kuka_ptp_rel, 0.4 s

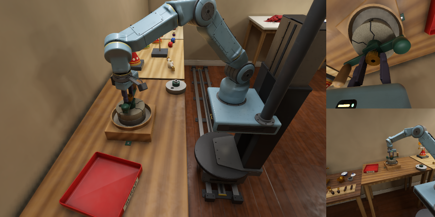R joints -26 39 9 73 -29 81 29, 576 308 166, 1 0 -100, 29 96 0, 31. Torso joints 433. Base. Camera 382 834 557, 7 -77 -64, -100 -8 -2

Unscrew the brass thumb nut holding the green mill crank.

PTP_REL {A1 5.48, A2 -0.73, A3 10.10, A4 3.11, A5 -6.39, A6 -0.71, A7 -42.85}
GRIP(25.1)
